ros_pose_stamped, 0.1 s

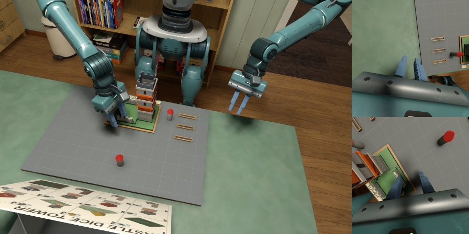R 515 -101 887, 7 23 -97, 95 -30 0, 44. L 428 288 953, 36 -13 -92, -34 -94 0, 20. Base. Camera 982 109 1520, -64 -2 -77, -16 98 10
right_pose: {position: {x: 0.5153, y: -0.1013, z: 0.8872}, orientation: {x: -0.800, y: -0.588, z: -0.097, w: 0.070}}
right_gripper: {position: 0.0442}
left_pose: {position: {x: 0.4276, y: 0.2878, z: 0.9527}, orientation: {x: 0.966, y: -0.168, z: 0.194, w: 0.032}}
left_gripper: {position: 0.0203}
base: {forward: 0.0000, left: 0.0000, turn_left: 0.000}

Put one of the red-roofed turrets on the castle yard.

right_pose: {position: {x: 0.5541, y: -0.1058, z: 0.8950}, orientation: {x: -0.867, y: -0.477, z: -0.126, w: 0.067}}
right_gripper: {position: 0.0521}
left_pose: {position: {x: 0.4276, y: 0.2876, z: 0.9529}, orientation: {x: 0.966, y: -0.167, z: 0.194, w: 0.032}}
base: {forward: -0.0001, left: -0.0002, turn_left: 0.000}
